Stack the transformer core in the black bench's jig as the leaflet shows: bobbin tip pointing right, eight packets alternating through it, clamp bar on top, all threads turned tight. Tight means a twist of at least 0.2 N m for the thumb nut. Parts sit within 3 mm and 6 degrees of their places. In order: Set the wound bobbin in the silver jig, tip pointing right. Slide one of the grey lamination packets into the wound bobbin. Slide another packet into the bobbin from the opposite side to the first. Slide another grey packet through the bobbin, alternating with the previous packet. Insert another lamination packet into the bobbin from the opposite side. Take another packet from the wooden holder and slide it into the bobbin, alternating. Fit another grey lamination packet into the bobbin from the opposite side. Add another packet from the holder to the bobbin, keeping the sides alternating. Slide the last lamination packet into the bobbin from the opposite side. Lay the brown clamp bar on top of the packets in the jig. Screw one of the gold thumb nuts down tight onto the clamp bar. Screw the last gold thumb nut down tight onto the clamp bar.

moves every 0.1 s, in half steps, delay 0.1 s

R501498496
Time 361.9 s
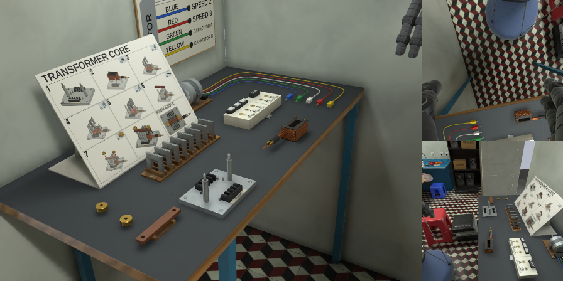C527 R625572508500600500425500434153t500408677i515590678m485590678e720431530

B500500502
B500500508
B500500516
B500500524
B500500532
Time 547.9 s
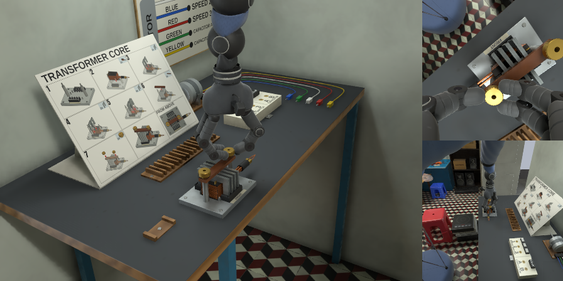C527 R505623469500600500405500469017t500478659i515518660m485518660e556478545

R502496500500402500500t500498499i500502499m500502500e501490494
R502498500500402500500
R502496500500402500500t500500499
R502496500500400500500t500501500i500502500m500501500e499488492
R500496500500400500500
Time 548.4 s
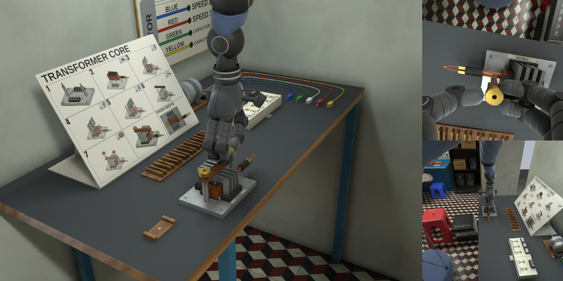C527 R505623470500600500472500404022t500476657i515521660m485521660e556473541

R500498498500400500500t500500501e497488492
R500498498500400500500
R498498500500400502500e497488490
R498496500500400502500
R500496498500400500500
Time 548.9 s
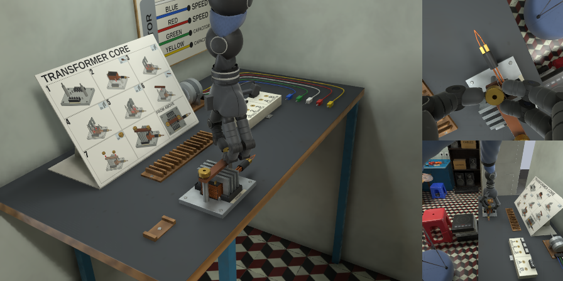C527 R504623470500600500552500415023t500476658i515522660m485521660e555469538

R501496496500402500500e497490490
R500496498500400500500
R502496498500400500500e498488488
R503498496500400500500
R504498499500402502500e497488490
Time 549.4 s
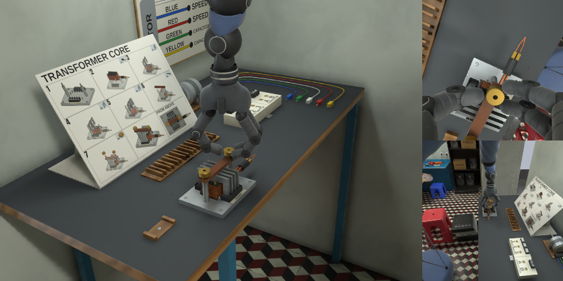C527 R504623469500600500599500489023t500476658i515522660m485521660e554465534

R504498499498402502500
R503496496498402500500
R503496496500400500500e496488485
R502496498500400502500
R504496499500400502500
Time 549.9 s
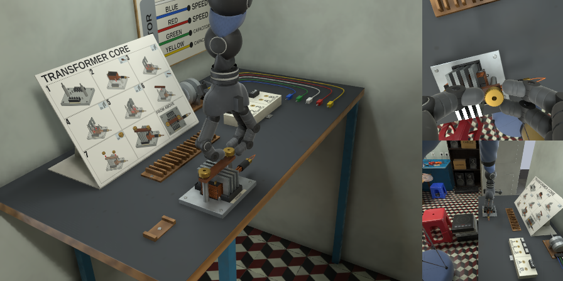C527 R504623469500600500564500577023t500476658i515522660m485521660e554460529

R506498499500400500500e496488485
R506498499500402500500
R505498497500400500500
R504496499500400500500e496490487
R504498499500400500500
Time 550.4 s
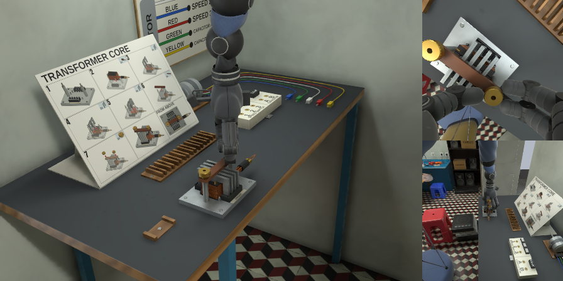C527 R504623469500600500478500597023t500476658i515522660m485521660e553456524

R506496499500402500500
R506496499498402500500e498490488
R504496501498410500500
R504498501500444502500
R502498498
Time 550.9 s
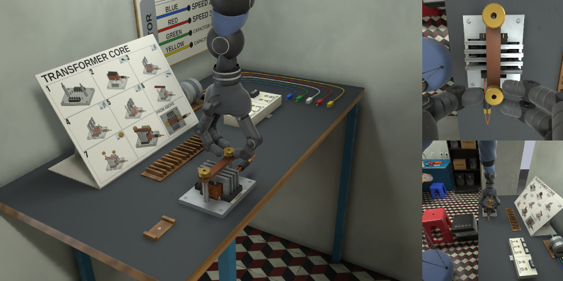C527 R505623469500600500416500554023t500476658i515522660m485521660e552452521

hold
R500496498500500500500
R502496498
hold
R502498498500502500500t500505500i500495500m500495500
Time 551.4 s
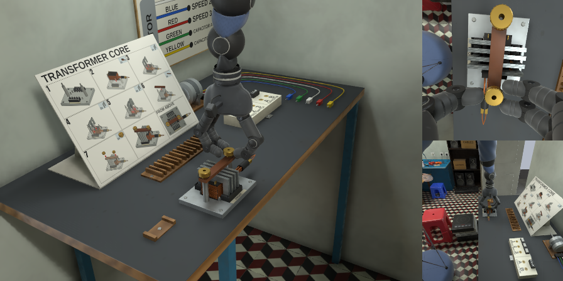C527 R505623469500600500415500552023t500476658i515522660m485521660e553452521

R502498498500504500500
R502496500500512500500t500505500
R502496500500526500500t500499500i500495500m500499500
R502496498500544500500i500499500
R500498498500570500500t500502498i500499499m500498499e498514512
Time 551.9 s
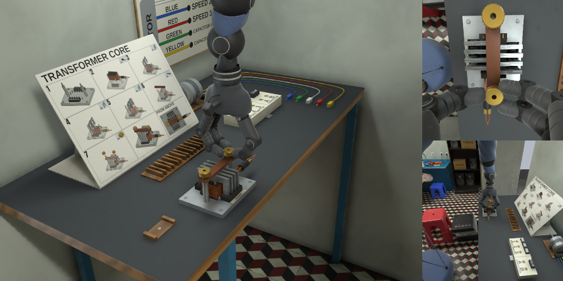C527 R505623469500600500423500564016t500479659i515517660m485518660e553453521

R502498500500590500500t500505497i500498498m500496498
R502498500500598500500t500506497i500497498m500495498
R500496500500600500500
R500496500502600500500t500506498i500497499e496516516
R500496500502598500500
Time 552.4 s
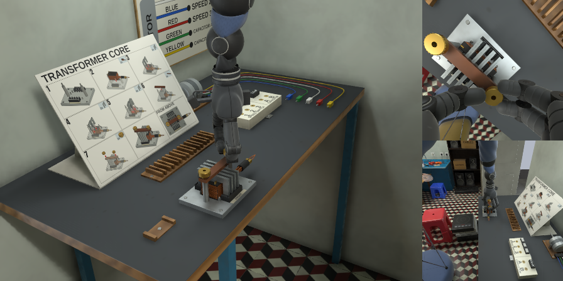C527 R504623469500600500495500600014t500480658i515516659m485516660e553457526

R500496500500598500500e500516516
R500496502500600500500t500506497i500497499m500496498
R502496502500600500500
R502498502500600500500
R502496502500600500500e500518516
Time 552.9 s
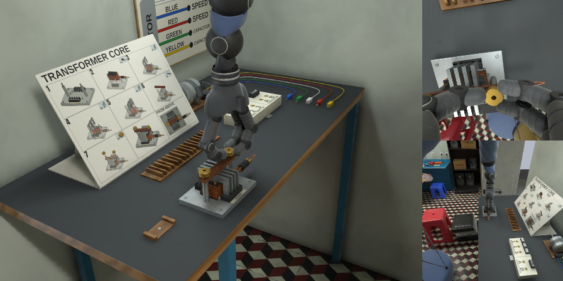C527 R504623469500600500576500565014t500480658i515515659m485516660e554460530

R500496502500598500500
R500496500500598500500
R502496502500598500500
R502496502500600500500e502520516
R502496502500600500500
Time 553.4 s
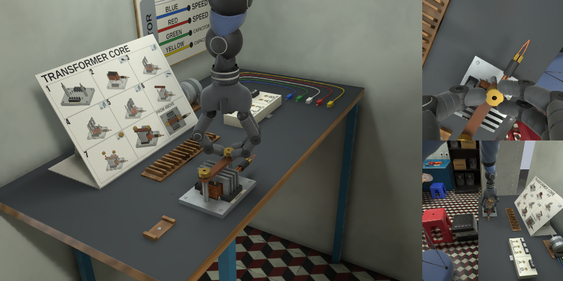C527 R504623469500600500596500472013t500481658i515516660m485517660e555466535

R502496500500600500500
R504496501500598500500e502520514
R504496501500598500500
R504496499500600498500
R504496499500600498500e500520514
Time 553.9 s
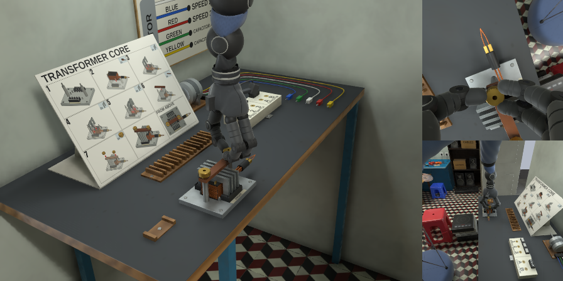C527 R504623470500600500536500407013t500481658i515516660m485517660e556470539

R504496499502600500500
R504496499502600500500
R504496499500600500500e504520517
R504496499500600500500
R504496499500600500500
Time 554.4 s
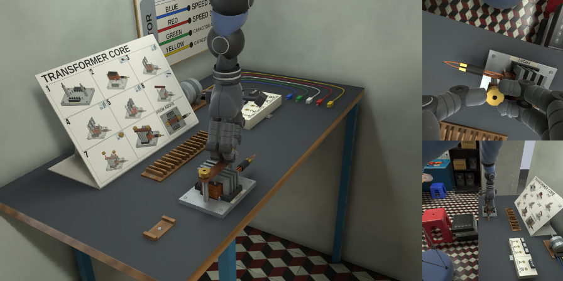C527 R505623470500600500448500414013t500481658i515516660m485517660e556474542

R504496499500598500500e500520512
R502498498500598500500
R503498496500600500500
R502498498500588500500e499518510
R502498498500550500500
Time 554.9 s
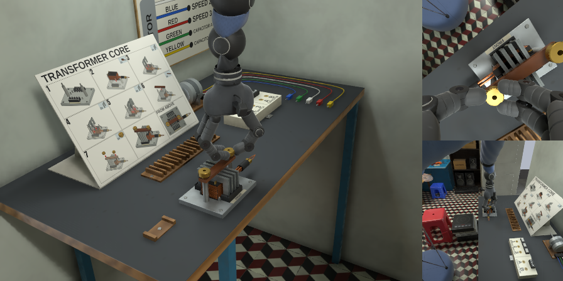C527 R505623469500600500402500479013t500481658i515516660m485517660e556478545

hold
hold
R502496500500496500500t500504498m500495498
R502496500500490500500t500502499i500499499m500498499
R502496500500474500500t500499500i500501500m500501500
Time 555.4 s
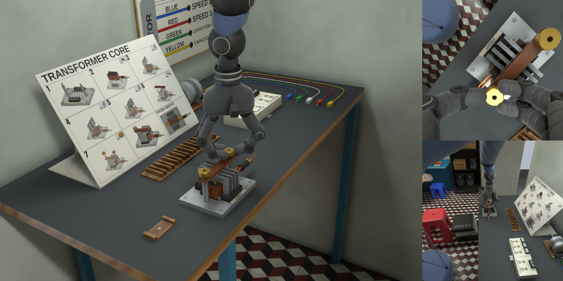C527 R505623469500600500401500490014t500481658i515516660m485517660e556478545

R502496500500456500500t500498500i500502500m500502500
R502496500500432500500t500497500i500503500m500504500
R502496500500412500500t500497500i500503500m500504500e501490494
R502496500500404500500
R502496500500402500500
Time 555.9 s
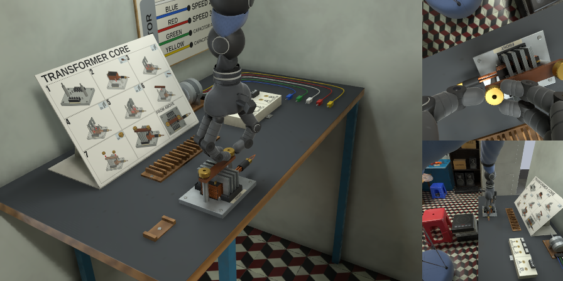C527 R505623469500600500427500432022t500477658i515521660m485521660e556475543

R502498500500402500500e499488492
R500498500500400500500i500501500
R500496500500400500500
R500496500500400500500e497488490
R500496500500402502500
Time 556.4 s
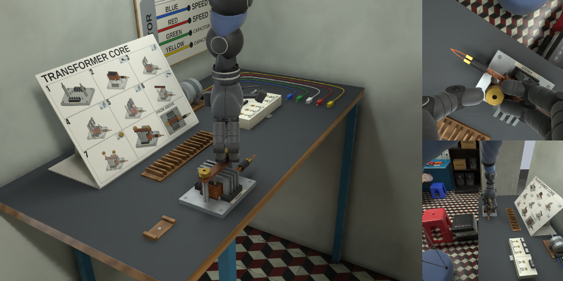C527 R504623470501600500509500400023t500476658i515521660m485521660e555471540

R500498498500400502500e497488490
R498496498500400502500
R500496498500402500500
R501496496500402500500e496488487
R500498498500400500500
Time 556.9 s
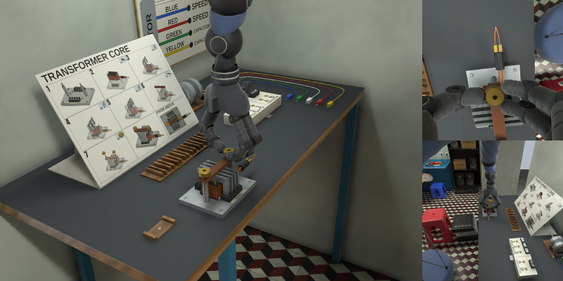C527 R504623469500600500584500446023t500476659i515521660m485522660e555467536

R502498498500400500500
R502498498500402502500e497488490
R504496499500402502500
R505496497500402500500
R503496496500400500500e496490487
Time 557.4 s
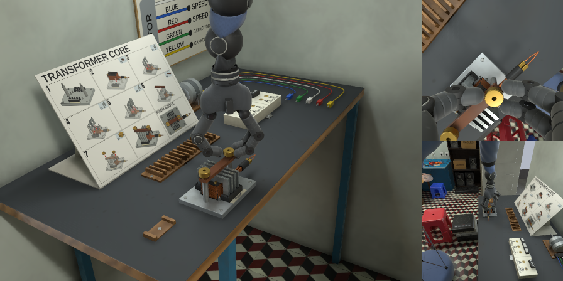C527 R504623469500600500597500524023t500476659i515521660m485522660e554463532

R502498498500400500500
R504498499500400500500
R505496497498402500500e497490490
R505496497498400500500
R504498499500400502500
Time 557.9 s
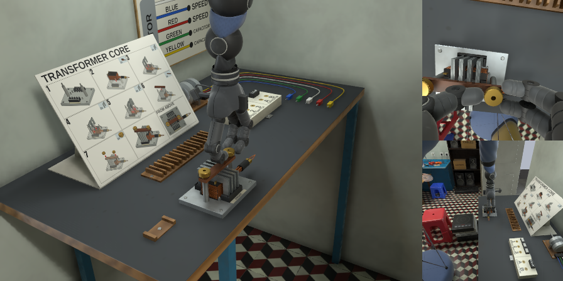C527 R504623469500600500541500591023t500476659i515521660m485522660e553459528

R506498499500400502500e498490488
R504496499500400500500
R504496499500400500500
R504498499500400500500e498492488
R504498499500400500500
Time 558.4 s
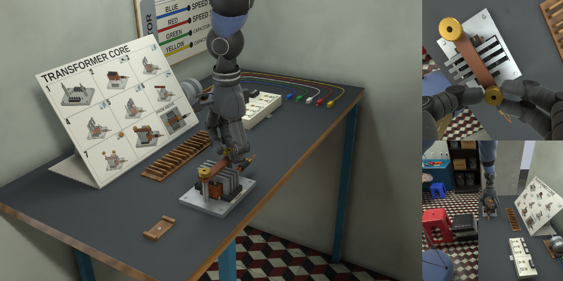C527 R505623469500600500452500588023t500476659i515521660m485522660e552455524

R504496499500410500500e498490488
R504496501498446500500
R504496501498482500500
hold
hold
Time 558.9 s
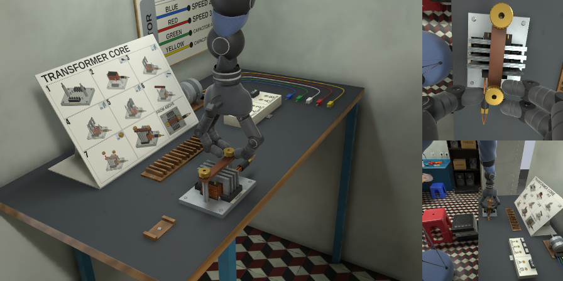C527 R505623469500600500415500553023t500476659i515521660m485522660e553453521

R503498496500504500500t500506500i500495500m500495500
R502498498502510500500
R502498498502524500500i500495500m500495500
R500496498500542500500t500498500i500499500m500495500
R500496498500568502500t500500499i500499499m500499499e500514516
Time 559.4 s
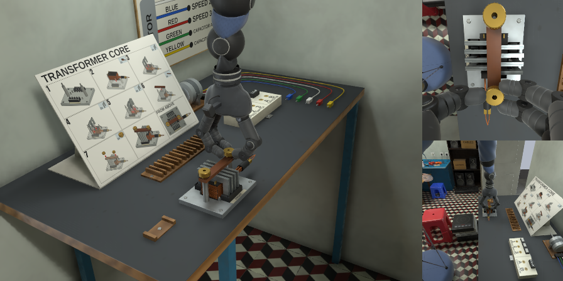C527 R505623469500600500422500563015t500480659i515518660m485518660e552453521

R500498500500588500500t500502498i500497499m500498499
R502498498500598500500t500506497i500496498m500497498e497518518
R500496498500600500500t500506497m500496498
R500496500500600500500t500507497i500496498m500495498
R500496500500598500500e499520518
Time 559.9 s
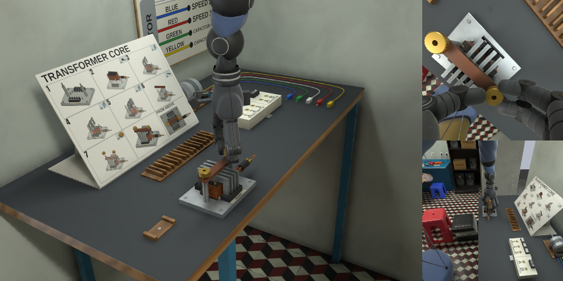C527 R504623469500600500502500600014t500480658i515516660m485516660e553457526

R500496500502600500500
R500496500502600500500
R500496502500598500500
R500496502500598500500e503520519
R502496502500600500500
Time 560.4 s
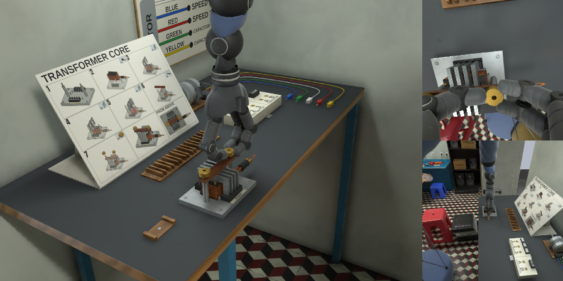C527 R504623469500600500574500567013t500480658i515516659m485516660e553461530

R500496502500600500500
R500496502500600500500e499518518
R502496502500600500500
R502496500500600500500
R502496502500600500500e504520517
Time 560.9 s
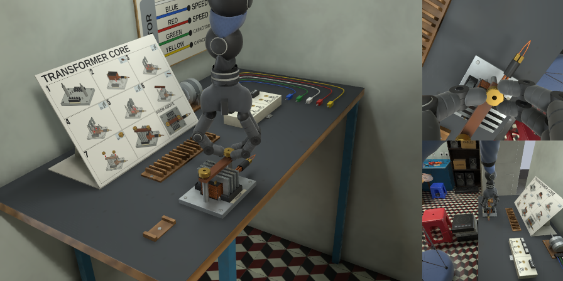C527 R504623469500600500596500473013t500481658i515516659m485517660e554466535

R502496502500600500500
R504496501500600500500
R504496501500600498500
R504496499500600498500e498518512
R504496499500600500500
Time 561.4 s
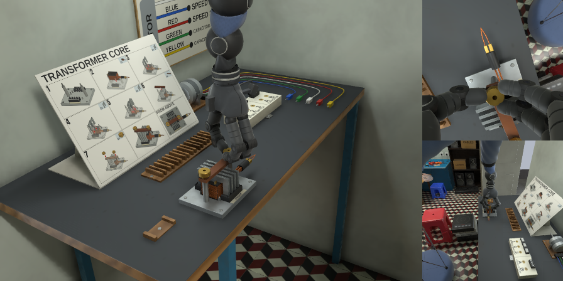C527 R504624470500600500546499411013t500481658i515516660m485517660e555470539

R504494499502600500500
R504496499500598500500e502518514
R504496499500600500500
R504496499500600500500
R504496499500600498500
